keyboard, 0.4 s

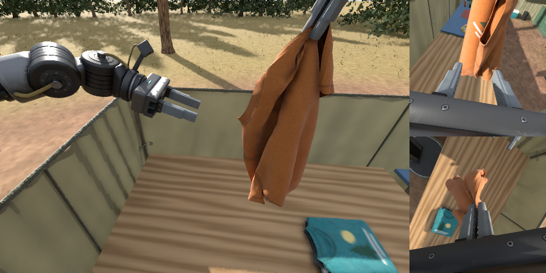R 174 42 348, -30 95 11, -56 -26 79, 4. L -27 207 391, 93 36 -9, -9 0 -100, 51. Base. Head -1 36. Camera 1529, 0 59 81, 100 0 0

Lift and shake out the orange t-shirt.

R> d7 r2 s5 i5 q12 l3 z2 L> a2 f17 w3 l3
